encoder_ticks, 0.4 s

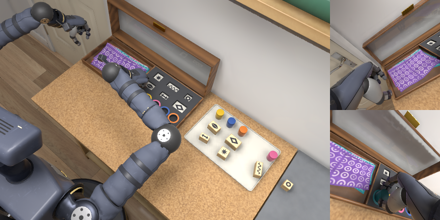R joints 106 15 -92 91 -112 92 -90, 581 -9 67, 0 0 -100, 96 -27 0, 24, tips 15 26 124, 24 64 126, 6 66 125, -10 43 56, -22 41 51. L joints 111 55 -84 93 87 -79 36, 589 274 168, -1 -9 -100, -100 9 0, 19, tips 15 -23 124, 15 -70 126, 6 -43 74, -10 -41 66, -21 -39 60. Torso joints 461. Base. Camera 55 -492 1081, 43 27 -86, 57 -82 2
3251,2220,998,3084,775,3096,1025,24,15,26,124,24,64,126,6,66,125,-10,43,56,-22,41,51,3316,2679,1089,3104,3033,1146,2453,19,15,-23,124,15,-70,126,6,-43,74,-10,-41,66,-21,-39,60,461,0,0,2048

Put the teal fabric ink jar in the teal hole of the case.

3242,2220,991,3089,766,3089,1033,10,17,43,120,22,55,123,6,59,122,-10,43,56,-21,41,51,3316,2679,1089,3104,3033,1146,2453,18,15,-24,124,15,-70,126,6,-43,74,-10,-41,66,-21,-39,59,461,0,0,2048
